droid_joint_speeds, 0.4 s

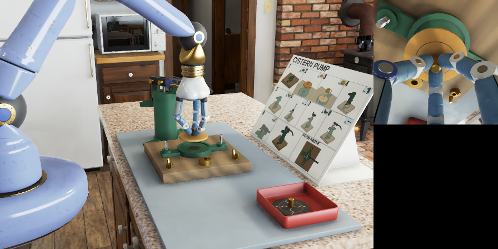R joints -17 29 -6 96 3 55 11, 528 104 1018, 0 -1 -100, 100 0 0, 7, tips 0 -12 146, 10 6 146, -9 5 147. Torso joints 587. Base. Camera 193 -940 1377, 28 91 -30, 96 -29 -2

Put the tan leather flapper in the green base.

[-0.01, 0.07, 0.01, 0.02, 0.00, -0.09, 0.02, 1.00, 0.000, 0.000, 0.000, 0.000, 0.000, 0.000, 0.000, 0.000, 0.000, 0.000, 0.000, 0.000, 0.000]
